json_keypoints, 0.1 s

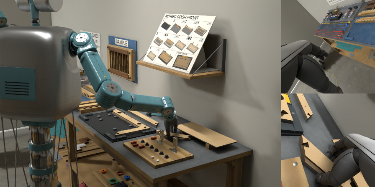R 149 -635 5, 10 -2 -99, 98 -17 10, 39, tips 15 18 124, 21 71 125, 5 72 125. L 381 381 362, 0 0 -100, -94 -34 0, 96, tips 15 12 123, 21 -106 124, 4 -106 125. Base. Camera -1521 -893 656, 94 23 -25, 24 -97 0
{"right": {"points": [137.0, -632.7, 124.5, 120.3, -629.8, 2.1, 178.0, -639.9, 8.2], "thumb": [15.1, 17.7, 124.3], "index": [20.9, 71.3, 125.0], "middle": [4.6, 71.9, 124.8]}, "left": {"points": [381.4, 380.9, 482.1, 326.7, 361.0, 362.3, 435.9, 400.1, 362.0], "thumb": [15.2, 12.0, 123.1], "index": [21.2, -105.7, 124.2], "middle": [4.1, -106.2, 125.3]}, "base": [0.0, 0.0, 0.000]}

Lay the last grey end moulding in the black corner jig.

{"right": {"points": [133.6, -632.7, 126.4, 125.0, -629.6, 4.7, 167.0, -642.8, 9.5], "thumb": [18.4, 53.8, 113.0], "index": [20.2, 49.4, 118.3], "middle": [4.9, 60.0, 121.0]}, "left": {"points": [381.6, 380.8, 482.1, 326.9, 360.9, 362.2, 436.1, 400.0, 362.0]}, "base": [0.0, 0.1, 0.000]}
